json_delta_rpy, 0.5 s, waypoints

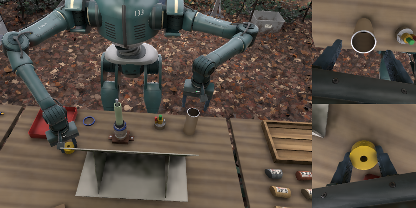R 527 -216 786, 0 2 -100, 52 -85 -1, 42. L 402 306 933, -2 1 -100, -20 -98 0, 78. Base. Camera 1058 124 1633, -69 2 -73, -1 100 4

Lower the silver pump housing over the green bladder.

{"right": {"position": {"x": -8.1, "y": 15.7, "z": 203.4}, "grip": 0.29}, "left": {"position": {"x": -0.3, "y": 0.0, "z": 0.1}}}
